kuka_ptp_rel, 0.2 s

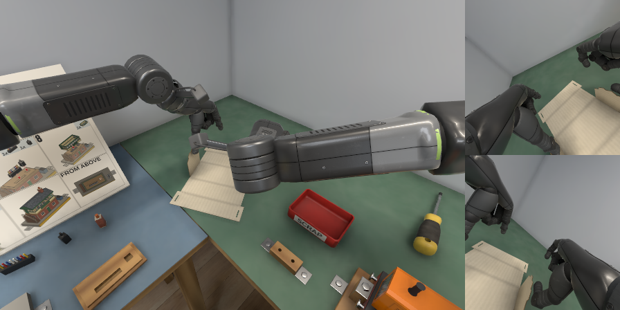R joints 118 16 -107 108 -139 91 -65, 585 -26 77, 46 -3 -89, 85 -28 45, 33, tips 16 14 109, 16 80 110, 6 44 74, -10 40 66, -21 39 60. L joints 116 35 -103 82 94 -49 24, 641 107 73, 0 -12 -99, -89 46 -5, 70, tips 15 12 123, 15 -103 125, 6 -44 74, -10 -40 66, -22 -39 60. Torso joints 178. Base. Head 4 30. Camera 172 7 409, 76 6 -64, 7 -100 -1

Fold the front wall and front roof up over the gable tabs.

R: PTP_REL {A1 1.08, A2 -0.35, A3 1.01, A4 -0.79, A5 1.41, A6 0.05, A7 -1.19}
R: GRIP(33.2)
L: GRIP(69.9)
